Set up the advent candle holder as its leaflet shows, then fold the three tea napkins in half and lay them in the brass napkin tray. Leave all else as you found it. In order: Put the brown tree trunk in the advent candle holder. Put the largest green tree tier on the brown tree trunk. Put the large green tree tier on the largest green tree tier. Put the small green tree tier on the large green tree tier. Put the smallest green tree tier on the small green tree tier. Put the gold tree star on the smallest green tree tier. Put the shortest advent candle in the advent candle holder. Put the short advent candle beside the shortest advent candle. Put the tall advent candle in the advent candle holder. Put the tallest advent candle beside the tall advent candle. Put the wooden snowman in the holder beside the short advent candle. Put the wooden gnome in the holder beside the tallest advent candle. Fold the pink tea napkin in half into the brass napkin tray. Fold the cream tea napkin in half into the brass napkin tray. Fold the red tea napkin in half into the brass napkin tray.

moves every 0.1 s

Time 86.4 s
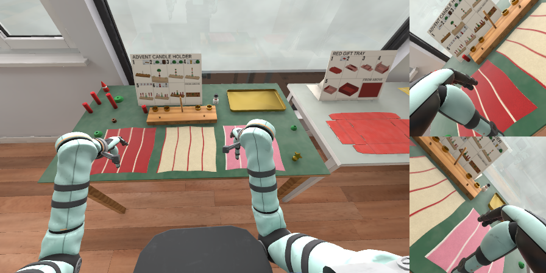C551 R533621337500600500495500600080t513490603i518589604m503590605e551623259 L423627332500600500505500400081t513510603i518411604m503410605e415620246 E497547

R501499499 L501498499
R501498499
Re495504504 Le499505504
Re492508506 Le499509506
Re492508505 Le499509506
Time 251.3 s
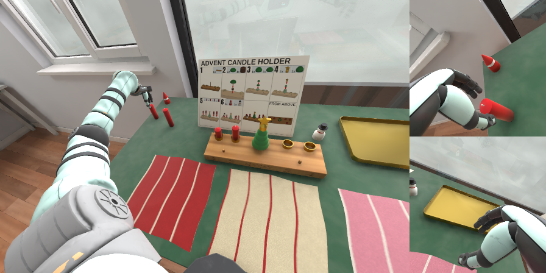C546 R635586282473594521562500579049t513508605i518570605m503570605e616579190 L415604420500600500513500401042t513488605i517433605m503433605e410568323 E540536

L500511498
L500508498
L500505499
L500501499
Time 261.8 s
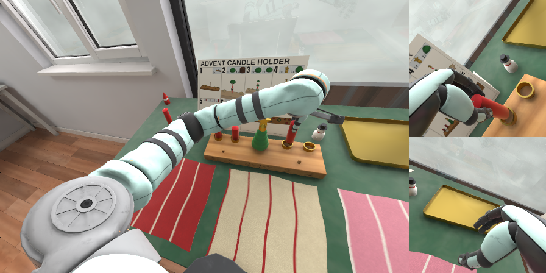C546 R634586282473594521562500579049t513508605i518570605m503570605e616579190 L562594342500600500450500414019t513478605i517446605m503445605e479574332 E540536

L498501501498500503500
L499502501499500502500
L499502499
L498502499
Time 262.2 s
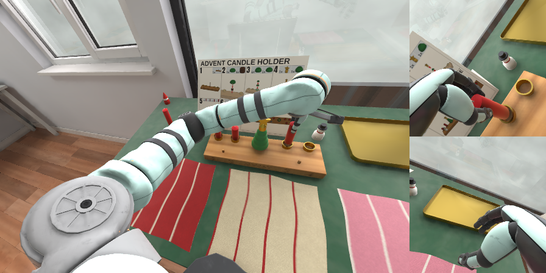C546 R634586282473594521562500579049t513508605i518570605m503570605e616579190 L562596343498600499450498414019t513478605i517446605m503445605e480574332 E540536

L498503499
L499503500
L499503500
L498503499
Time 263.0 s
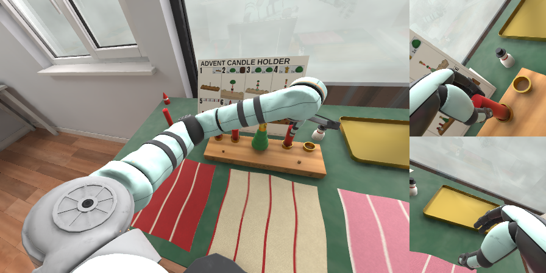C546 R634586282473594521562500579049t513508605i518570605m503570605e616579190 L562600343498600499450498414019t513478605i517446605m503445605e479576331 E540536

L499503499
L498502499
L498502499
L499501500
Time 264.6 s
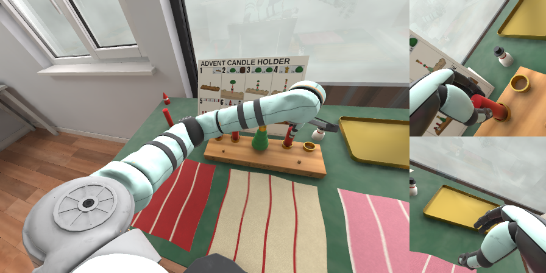C546 R634586282473594521562500579049t513508605i518570605m503570605e616579190 L562602343498600499450498414020t513478605i518446605m503446605e479577331 E540536

Lt500501500i500499500
Lt500501500i500498500m500498500
Lt500502500i500497500m500497500
Lt500505500i500493500m500494500
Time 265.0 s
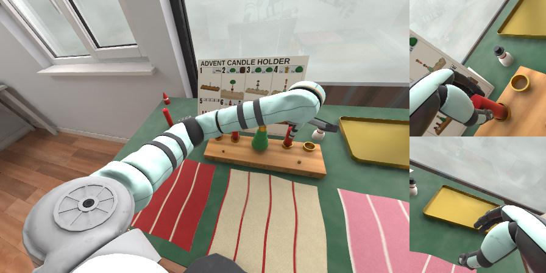C546 R634586282473594521562500579049t513508605i518570605m503570605e616579190 L562602343498600499450498414024t513480605i518444605m503443605e479577331 E540536

Lt500509499i500490500m500490500
Lt500507499i500491500
hold
Lt500501500
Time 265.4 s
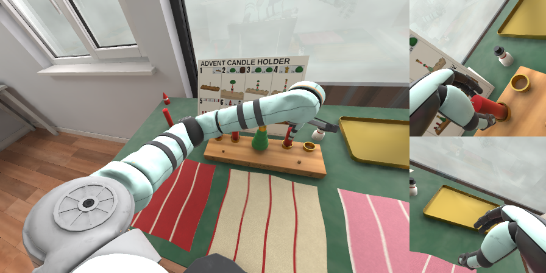C546 R634586282473594521562500579049t513508605i518570605m503570605e616579190 L562602343498600499450498414040t513487604i518435605m503435605e479577331 E540536

hold
hold
hold
L499492500
L499485500
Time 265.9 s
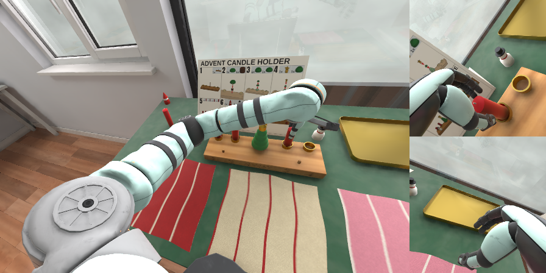C546 R634586282473594521562500579049t513508605i518570605m503570605e616579190 L562600343498600499450498414042t513488604i518434605m503434605e479577331 E540536

L499477499
L498472496
L495474483500501499500
L492479470500502499500
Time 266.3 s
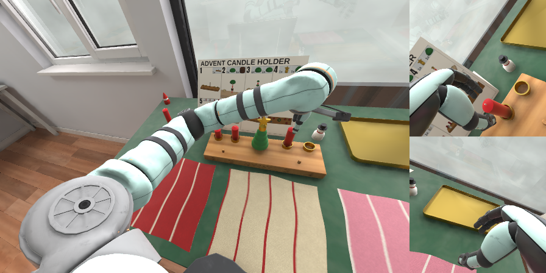C546 R634586282473594521562500579049t513508605i518570605m503570605e616579190 L561590338499600499449498414042t513488604i518434605m503434605e480572332 E540536

L487485463501503499500e499497502
L480491462501504499500
L470496471500506500500
L461497482499508500500
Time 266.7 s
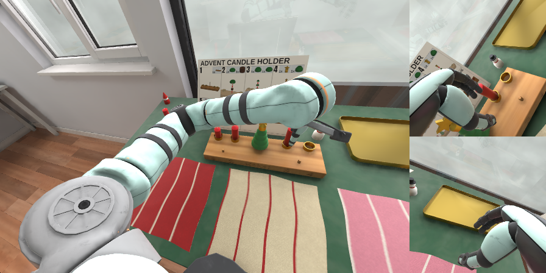C546 R634586282473594521561500579049t513508605i518570605m503570605e615579190 L551586324500600501442501418042t513488604i518434605m503434605e476569335 E540536

L456498491499508500500e462504507
L454499496499507501500e459506505
L454499502499507501500e455507502
L456499507499505501500e452507499
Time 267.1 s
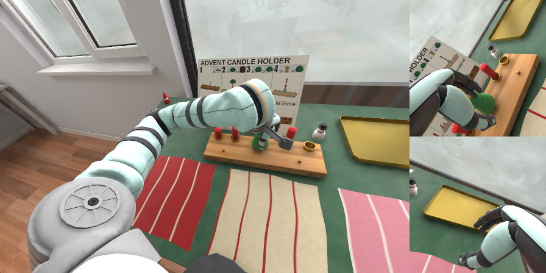C546 R634586281473594521561500579049t513508605i518570605m503570605e616579190 L531586323501600500434501425042t513488604i518434605m503434605e457571337 E540536

L457500513e453504495
L458500518500498501500e454502493
L460499521500496501500e456502491
L462499524500496501500e459503487
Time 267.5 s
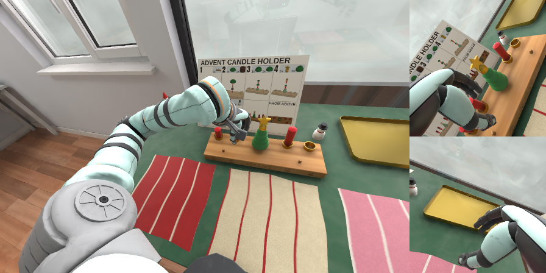C546 R634586282473594521561500579049t513508605i518570605m503570605e616579190 L514586332501600500436500423042t513488604i518434605m503434605e435572335 E540536

L463499525500496501500e460504485
L462499525500496501500e463505483
L462500525500496501500e467507481
L463500526500495501500e471509481
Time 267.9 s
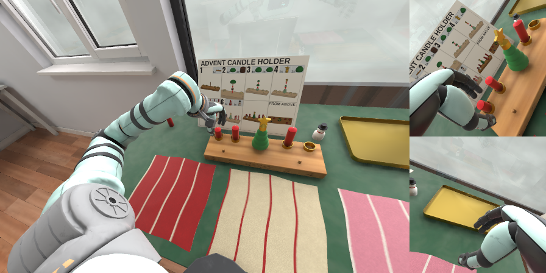C546 R635586282473594521562500579049t513508605i518570605m503570605e616579190 L498586344501600499441500420042t513488604i518434605m503434605e418575327 E540536

L463499526500495501500e477511482
L464499526501496501500
L465500528501494501500
L465500529500492501500e490510487
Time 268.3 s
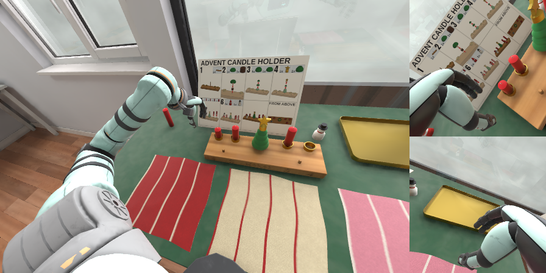C546 R635586282473594521562500579049t513508605i518570605m503570605e616579190 L482586356500600499447499415042t513488604i518434605m503434605e409579319 E540536

L466499529501490500500e494509490
L467499530501489500500e495506493
L467500531500488501500e498504497
L468500531501487501500e500503498
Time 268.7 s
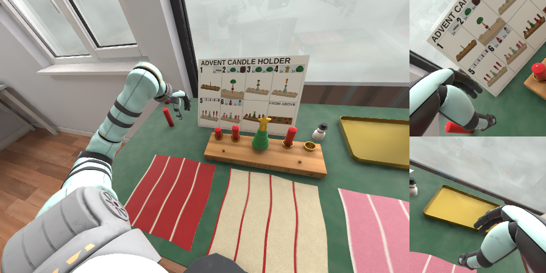C546 R635586282473594521562500579049t513508605i518570605m503570605e616579190 L470586368501600499460499408042t513488604i518434605m503434605e406582315 E540536

L469500532501488501500e502502500
L469499532501488501500e503500503
L469499532501488501500e504500504
L469499532501488501500e506499505
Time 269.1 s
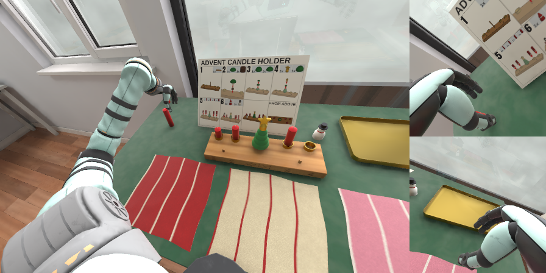C546 R635586282473594521562500579049t513508605i518570605m503570605e616579190 L455586385501600499479499402042t513488604i518434605m503434605e407583316 E540536

L469499531501487501500e507498506
L469501530501488501500
L474506526501492501500
L480510519501495500500
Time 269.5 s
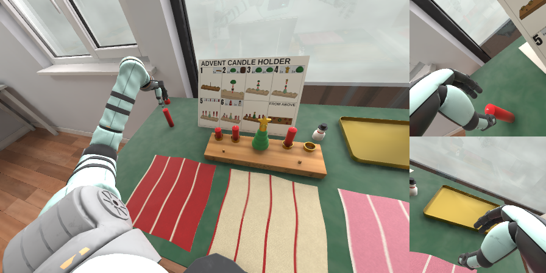C546 R635586282473594521562500579049t513508605i518570605m503570605e616579190 L443589397501600499493499400042t513488604i518434605m503434605e410582318 E540536

L485511513
L490508508
L495504503
hold
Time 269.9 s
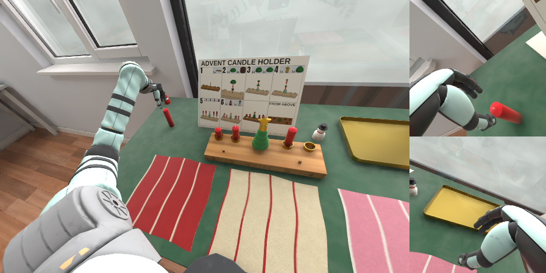C546 R635586282473594521562500579049t513508605i518570605m503570605e616579190 L439593401501600499495499400042t513488604i518434605m503434605e410583318 E540536

hold
hold
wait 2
L501498498
hold
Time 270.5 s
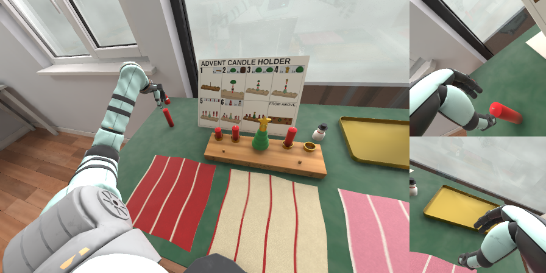C546 R635586282473594521562500579049t513508605i518570605m503570605e616579190 L439593400501600499495499400042t513488604i518434605m503434605e410583318 E540536

hold
hold
L500501498
L500504498
L501507498501500501500
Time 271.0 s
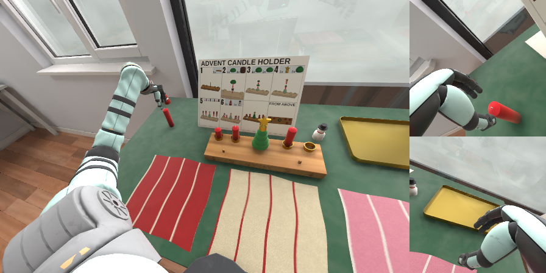C546 R635586282473594521562500579049t513508605i518570605m503570605e616579190 L440594400501600499495499400042t513488604i518434605m503434605e410584318 E540536

L501509498
L501512498
L501515498
L500514498
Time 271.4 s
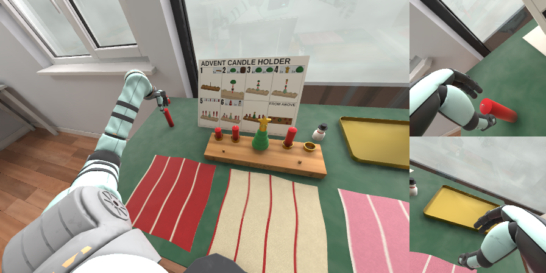C546 R635586282473594521562500579049t513508605i518570605m503570605e616579190 L440600400500600500495500400042t513488604i518434605m503434605e410587316 E540536

L499511498
L500508499
L500505499
L500501499
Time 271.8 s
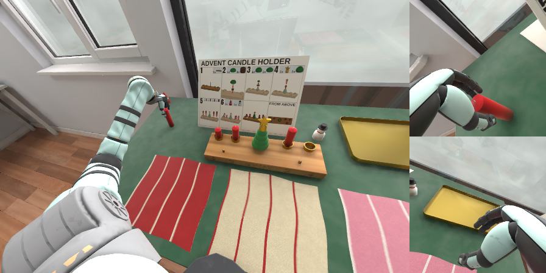C546 R635586282473594521562500579049t513508605i518570605m503570605e616579190 L440605400500600500495500400042t513488604i518434605m503434605e411589314 E540536

hold
Lt500497500i500503500m500502500
Lt500494500i500505500m500504500
Lm500504500
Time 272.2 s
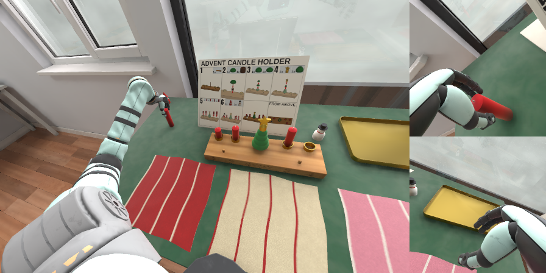C546 R635586282473594521562500579049t513508605i518570605m503570605e616579190 L440605400500600500495500400036t513485604i518437605m503436605e411589314 E540536

Lt500495500i500505500m500504500
Lt500496500i500505500m500504500
Lt500496500i500505500m500504500
Lt500496500i500505500m500504500
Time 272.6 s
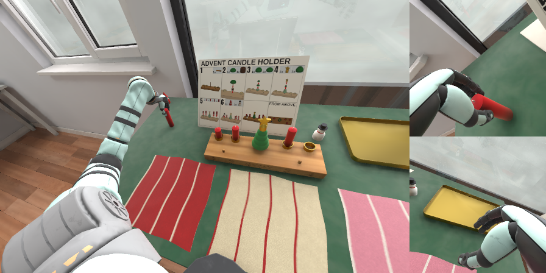C546 R635586282473594521562500579049t513508605i518570605m503570605e616579190 L440605400500600500495500400026t513480604i518442605m503441605e411589314 E540536

Lt500496500i500505500m500504500
Lt500496500i500505500m500504500
Lt500501500i499500500m500504501
Li500499500m500504501
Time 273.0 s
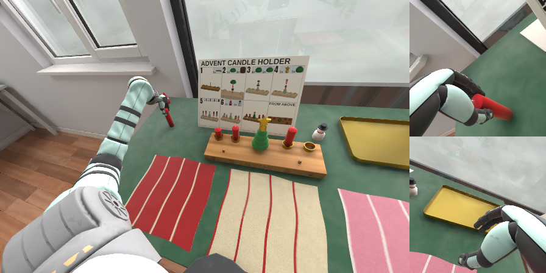C546 R635586282473594521562500579049t513508605i518570605m503570605e616579190 L440605400500600500495500400022t513479605i518445606m503444605e411589314 E540536

Lm500505500
Lt500493499i500505499m500500499
Lt500487497i500508498m500501498
Lt500490498i500506499m500499499
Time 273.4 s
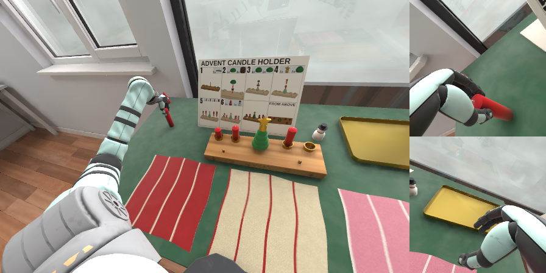C546 R635586282473594521562500579049t513508605i518570605m503570605e616579190 L440605400500600500495500400020t513478604i518445605m503445605e411589314 E540536

Li500506499m501502499
Lt501491498i499507498m501503499
hold
Lt501490498
hold
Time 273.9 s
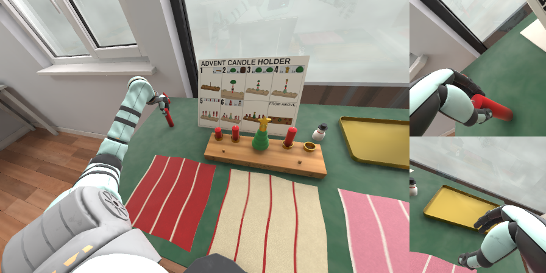C546 R635586282473594521562500579049t513508605i518570605m503570605e616579190 L440605400500600500495500400020t513478605i518446605m504445605e411589314 E540536

Lm500503499
hold
L500497499
L500495499
L500491498
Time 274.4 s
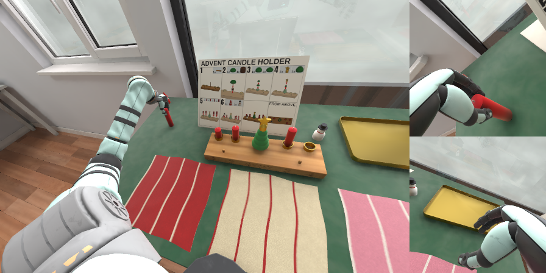C546 R635586282473594521562500579049t513508605i518570605m503570605e616579190 L440604400500600500495500400020t513478605i518446605m504445605e411589314 E540536

L500486497e502497504
L501478495e502494506
L504472492500501500500
L513472484500504500500
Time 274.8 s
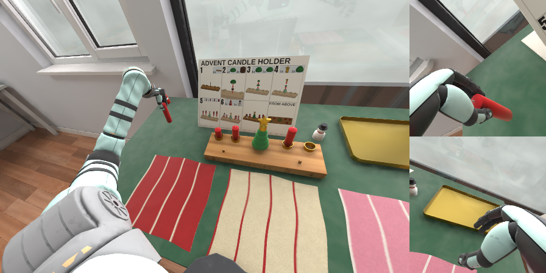C546 R635586282473594521562500579049t513508605i518570605m503570605e616579190 L442594397500600500493500400020t513478605i518446605m504445605e410586316 E540536

L523476474500508500500
L529484468500511500500t502489497i500508498
L532491466499512500500t502487497i500509498m500504499
L532494466499512500500t502486496i500510497e499500499
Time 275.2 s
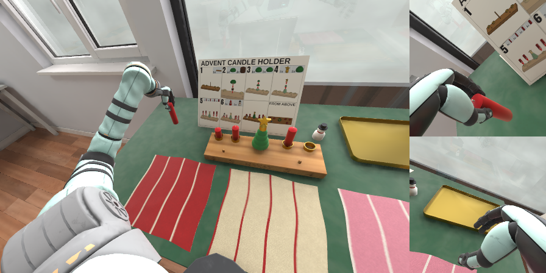C546 R635586282473594521562500579049t513508605i518570605m503570605e616579190 L455589384499600501478501403019t513477605i518446606m503445605e407584315 E540536

L532494466499512499500i499510497
L533494466499512499500
L533494466499512500500e501495504
L532493466499512500500e503495506
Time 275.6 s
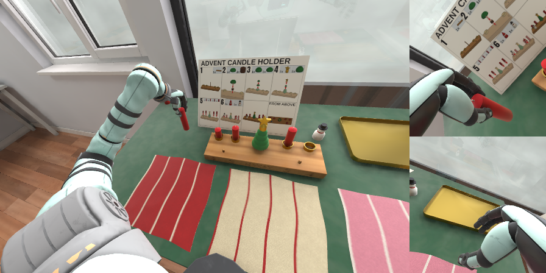C546 R635586282473594521562500579049t513508605i518570605m503570605e616579190 L469587369499600501461501408019t513477604i518446606m503445605e406583315 E540536

L533493466499512499500e503494507
L534494466499512499500e506492510
L534495467499512499500e509491512
L535496469499510499500e513489515
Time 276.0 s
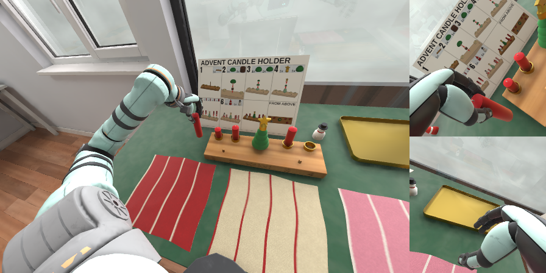C546 R634586282473594521562500579049t513508605i518570605m503570605e616579190 L482585356499600501447501415019t513477604i518446606m503445605e408579319 E540536

L536496470499508499500e516487517
L537496471499506499500e522486520
L538496472499505499500e528487521
L539498473499504499500e534490521
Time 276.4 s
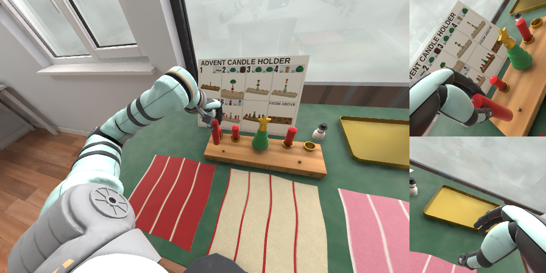C546 R635586282473594521562500579049t513508605i518570605m503570605e616579190 L501584343499600501438500421019t513477604i518446606m503445605e417572327 E540536

L540498474500503499500e539493521
L540498475500503499500e544496519
L540498475499504499500e547498516
L541498475499504499500e549500513
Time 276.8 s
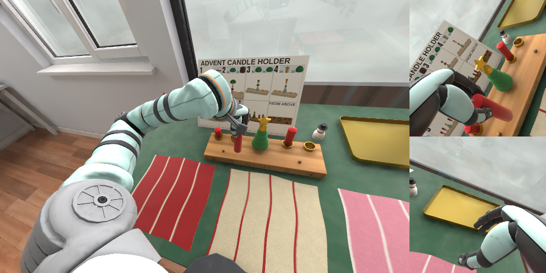C546 R634586282473594521562500579049t513508605i518570605m503570605e616579190 L518584332499600501435500424019t513477604i518446606m503445605e435569335 E540536

L541498476500503499500e551501509
L542498479500503499500e551502505
L544498483e551503501
L545498489e549505497
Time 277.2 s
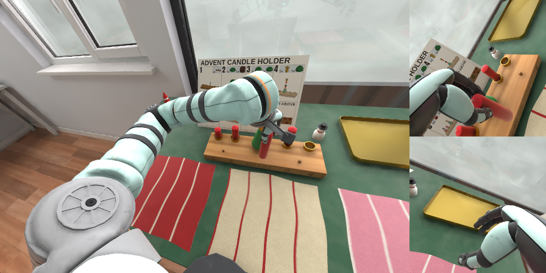C546 R634586282473594521562500579049t513508605i518570605m503570605e616579190 L535584324499600501433500426019t513477604i518446606m503445605e457568338 E540536

L546499493500501499500e547507493
L546499495e545508489
L546499497
L546499500
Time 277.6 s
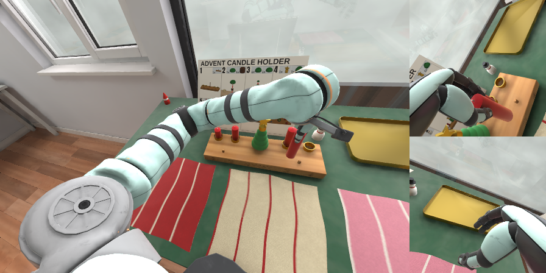C546 R634586282473594521562500579049t513508605i518570605m503570605e616579190 L558584323499600500432499427019t513477604i518446606m503445605e477570334 E540536

L545500504
L540502514500500498500
L534503523
L525503527501500497500
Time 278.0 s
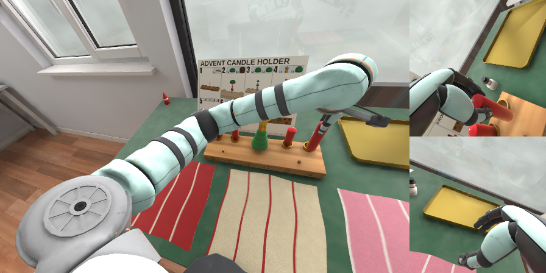C546 R634586282473594521562500579049t513508605i518570605m503570605e615579190 L575586330499600499432499426019t513477604i518446606m503445605e491570328 E540536

L516503526
L508506517
L502509508501500498500
L500506502t501489497i500509497m500504498
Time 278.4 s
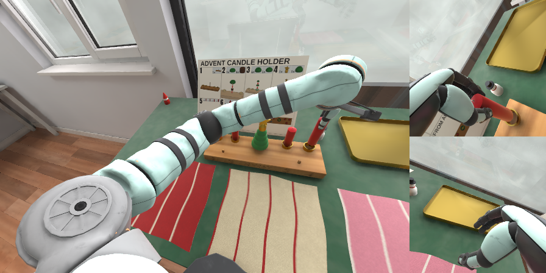C546 R634586282473594521562500579049t513508605i518570605m503570605e616579190 L579589337501600500432501427019t513477604i518446606m503445605e492571327 E540536

L499501500t501491498i500507498m500503499
hold
hold
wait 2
L498498500
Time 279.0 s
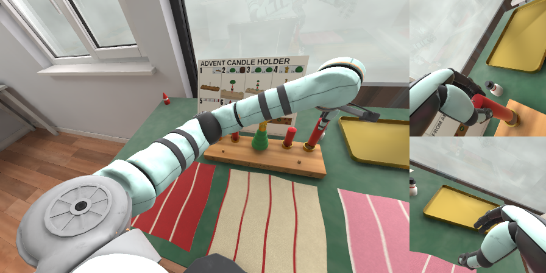C546 R634586282473594521562500579049t513508605i518570605m503570605e616579190 L579590337502600501432502427020t513478605i518446605m503445605e492571327 E540536

L497498501
hold
hold
hold
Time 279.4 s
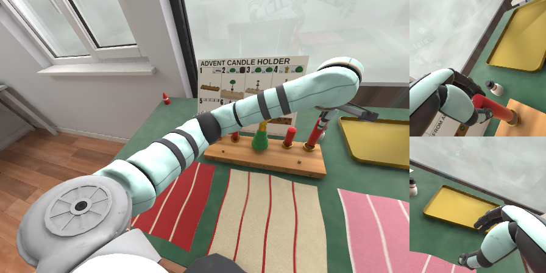C546 R634586282473594521562500579049t513508605i518570605m503570605e616579190 L579590337502600501432502427020t513478605i518446605m503445605e492571327 E540536

L499499499499500501500
L499500499
L499501499
L498502499
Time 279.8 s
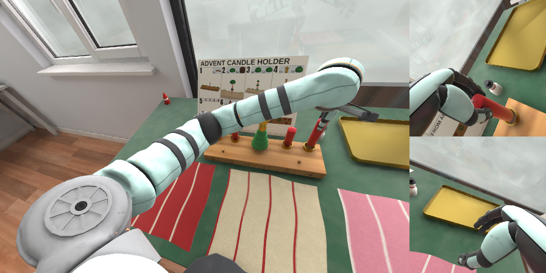C546 R634586282473594521562500579049t513508605i518570605m503570605e616579190 L579591337501600500432500427020t513478605i518446605m503445605e492572327 E540536

L498503499
L498503499
L498503499
L499503500
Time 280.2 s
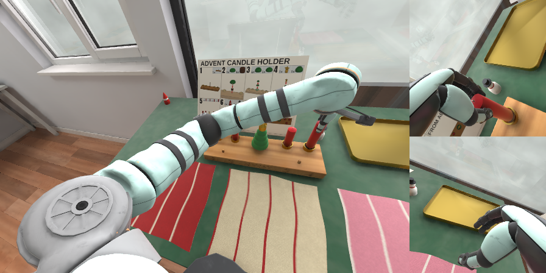C546 R634586282473594521562500579049t513508605i518570605m503570605e616579190 L579593337501600500432500427020t513478605i518446605m503445605e491573327 E540536

L499503500
L498502499
L498502499
L498503500
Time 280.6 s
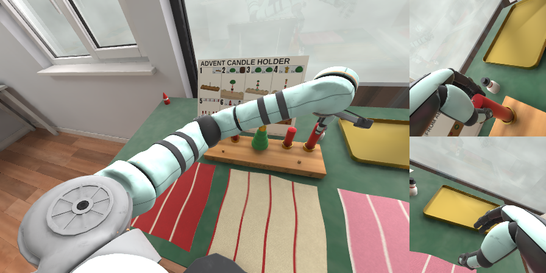C546 R634586282473594521562500579049t513508605i518570605m503570605e616579190 L579595337501600500432500427020t513478605i518446605m503445605e491574327 E540536

L499503500
L499502500
L498502499
L498502499
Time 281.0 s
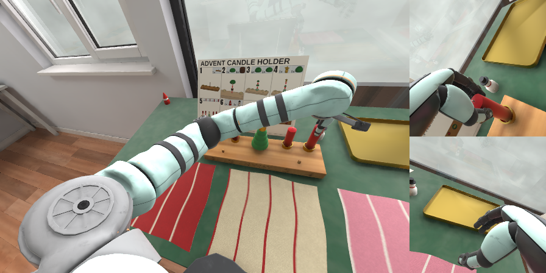C546 R634586282473594521562500579049t513508605i518570605m503570605e616579190 L579596337501600500432500427020t513478605i518446605m503445605e491575326 E540536

L498501499
L499501500
L499501500
hold
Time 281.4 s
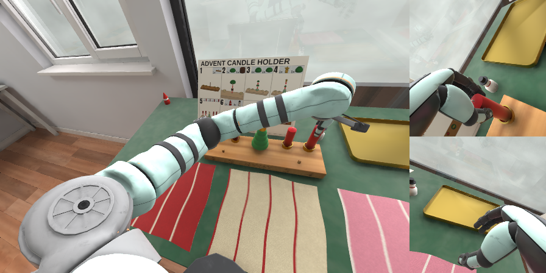C546 R634586282473594521562500579049t513508605i518570605m503570605e616579190 L579597337501600500432500427019t513478605i518446605m503446605e491575327 E540536

L498501500t501488497i499508497m500504498
Lt501487497i499509497
Lt501486496
Li499509497
hold
Lm501504499
L499499500t501490498i499507498m501503499
Lt500497500i500502500m500501500
Lt500501500i500499500m499500500
Lt500501500i500499500m499499500
Lt500501500i500498500m500498500
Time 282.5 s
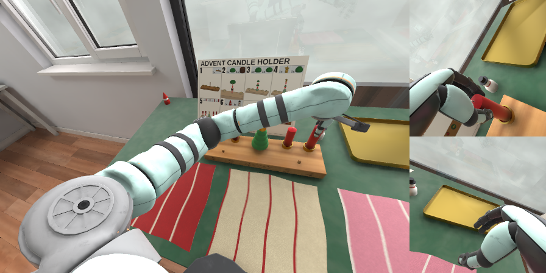C546 R634586282473594521562500579049t513508605i518570605m503570605e616579190 L579597337501600500432500427022t513480605i518445605m502445605e491575326 E540536

Lt500502500i500498500m500497500
Lt500505500i500493500m500494500
Lt500509500i500490500m500490500
Lt500507500
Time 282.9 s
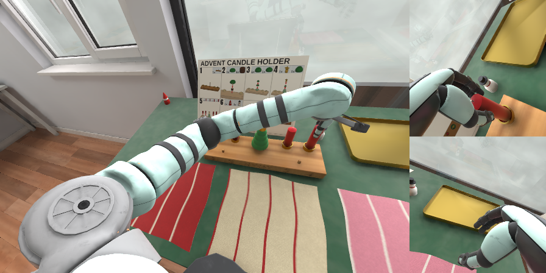C546 R634586282473594521562500579049t513508605i518570605m503570605e616579190 L579597337501600500432500427032t513484605i518439605m502439605e491575326 E540536

hold
hold
Lm501499501
hold
Lm501500500
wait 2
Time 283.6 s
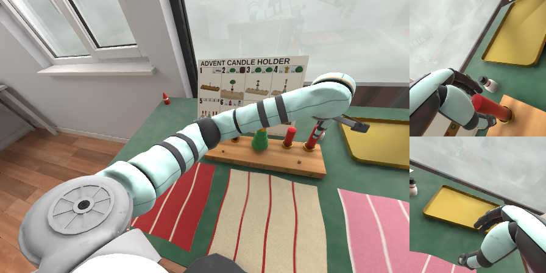C546 R634586282473594521562500579049t513508605i518570605m503570605e616579190 L579597337501600500432500427042t513488605i518434605m504434605e491575326 E540536

L498492500
L498484500
L498476499
L497471496i500499500m500499500
